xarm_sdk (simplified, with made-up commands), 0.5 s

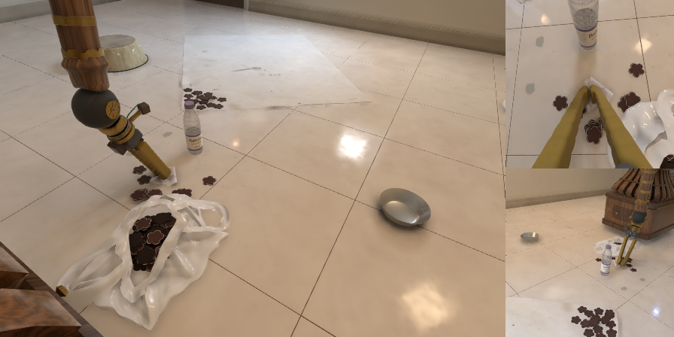R 704 316 24, 41 3 -91, 8 -100 0, 2. Camera 277 -280 632, 65 38 -66, 53 -85 2
arm.set_servo_cartesian([703.5, 316.4, 24.4, 179.8, -24.0, 4.9])
arm.set_gripper_position(11)

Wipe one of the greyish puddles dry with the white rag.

arm.set_servo_cartesian([703.6, 316.1, 22.1, 179.9, -24.2, 4.9])
arm.set_gripper_position(0)
